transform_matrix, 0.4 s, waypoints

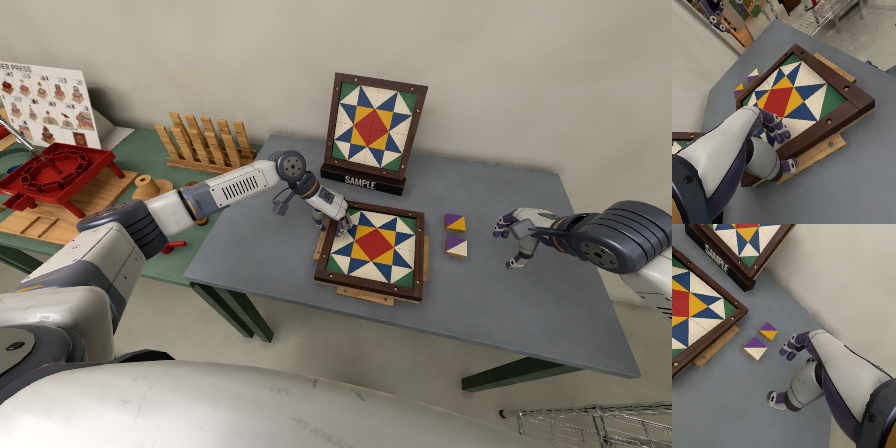R 480 -270 962, -1 0 -100, 100 9 -1, 60, tips 15 9 124, 24 85 125, 6 85 126, -10 40 66, -21 39 60. L 531 119 842, 2 0 -100, 3 100 0, 31, tips 15 -24 124, 23 -69 125, 6 -70 125, -10 -41 62, -21 -40 56. Base. Head 12 53. Camera 122 16 1432, 58 13 -80, 21 -98 0
right matrix: -0.091 0.996 -0.005 0.480 0.996 0.091 0.002 -0.270 0.002 -0.005 -1.000 0.962; gripper: 0.060; thumb: 0.015 0.009 0.124; index: 0.024 0.085 0.125; middle: 0.006 0.085 0.126; ring: -0.010 0.040 0.066; little: -0.021 0.039 0.060
left matrix: -0.999 0.031 0.018 0.531 0.032 0.999 0.003 0.119 -0.018 0.003 -1.000 0.842; gripper: 0.031; thumb: 0.015 -0.024 0.124; index: 0.023 -0.069 0.125; middle: 0.006 -0.070 0.125; ring: -0.010 -0.041 0.062; little: -0.021 -0.040 0.056
base: 0.000 0.000 0.000
head: 0.216 0.930

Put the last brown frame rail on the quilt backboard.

right matrix: -0.091 0.996 -0.006 0.481 0.996 0.091 0.002 -0.271 0.002 -0.005 -1.000 0.962; thumb: 0.015 0.010 0.124
left matrix: -1.000 -0.004 0.017 0.531 -0.004 1.000 0.004 0.120 -0.017 0.004 -1.000 0.880; gripper: 0.060; thumb: 0.015 -0.010 0.124; index: 0.024 -0.086 0.125; middle: 0.006 -0.085 0.125; ring: -0.010 -0.041 0.066; little: -0.022 -0.040 0.058
